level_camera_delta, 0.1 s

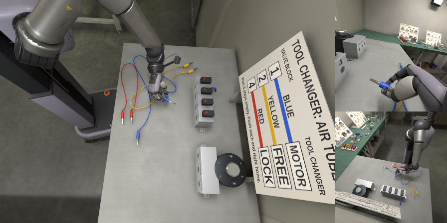R 23 632 296, 48 82 -30, -52 -1 -86, 2, tips 13 27 104, 13 48 105, 5 37 55, -8 30 54. Base. Camera 705, 5 93 35, 100 -5 0

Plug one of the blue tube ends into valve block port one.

R527501550501467501498t502521492i504480491m500500500r500500500 B500500500
